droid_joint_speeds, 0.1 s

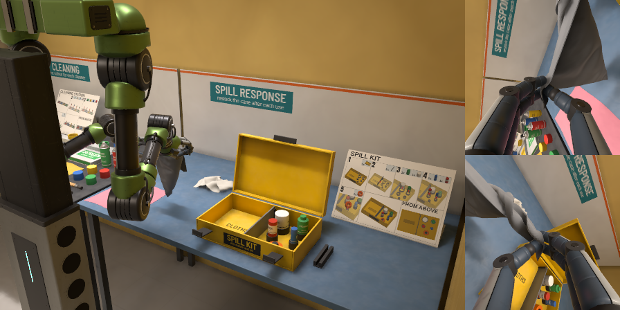R joints -24 -17 136 4 -88 42, 476 -93 1147, 90 -1 -44, 39 -44 81, 0, tips 0 -7 145, 12 1 147, -12 1 147. L joints -26 -21 132 -3 -81 34, 471 103 1117, 93 0 -37, -36 -26 -90, 0, tips 0 6 145, 12 -2 147, -12 -3 147. Torso joints 798. Base. Camera -700 -1067 1736, 78 50 -38, 54 -84 -1

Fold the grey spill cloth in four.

[-0.18, -0.21, -0.01, -0.47, 0.09, -0.35, 1.00, 0.000, 0.000, 0.000, 0.000, 0.000, 0.000, 0.000, 0.000, 0.000, -0.12, -0.10, 0.09, -0.25, -0.10, -0.16, 1.00, 0.000, 0.000, 0.000, 0.000, 0.000, 0.000, 0.000, 0.000, 0.000, 0.000, 0.000, 0.000, 0.00]
